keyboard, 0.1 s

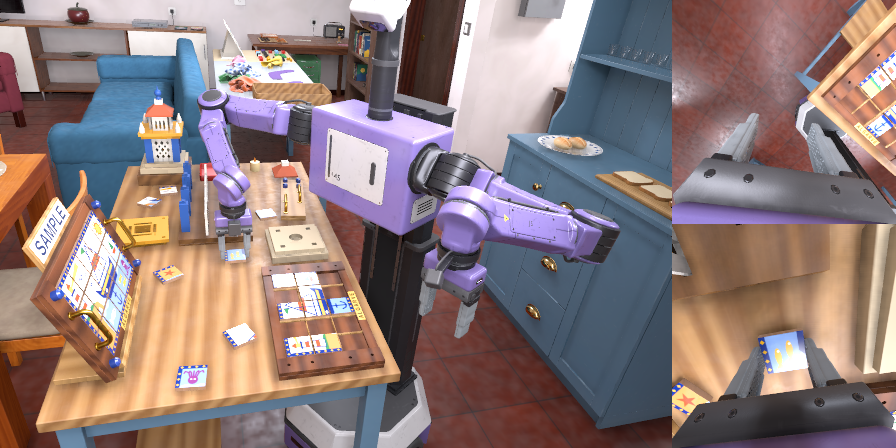R -234 713 1120, 0 100 0, 97 0 25, 55. L 228 541 671, 0 100 0, -69 0 73, 67. Base. Camera 733, 3 48 88, 100 -6 0

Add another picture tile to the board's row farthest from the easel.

R> d5 r7 s4 q4 x10
